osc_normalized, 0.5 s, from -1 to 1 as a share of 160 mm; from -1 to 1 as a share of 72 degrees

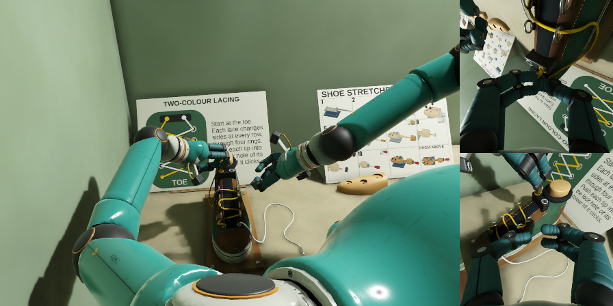R 544 -108 159, 73 37 -57, 55 -82 17, 13, tips 0 -15 129, 12 14 130, -12 14 131. L 641 -58 170, 23 -80 -55, 57 57 -59, 0, tips 0 4 129, 12 -7 132, -12 -3 131. Base. Camera -125 320 613, 79 -42 -44, -49 -87 -5

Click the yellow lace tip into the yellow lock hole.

[-0.044, -0.094, 0.004, -0.106, -0.012, 0.021, 0.51, 0.000, -0.064, 0.007, 0.000, 0.061, -0.004, 0.000, 0.064, -0.002, 0.003, -0.001, 0.072, 0.000, 0.000, 0.000, 0.99, 0.000, 0.053, 0.021, 0.000, -0.055, 0.017, 0.000, -0.057, 0.015, 0.000, 0.000, 0.000]
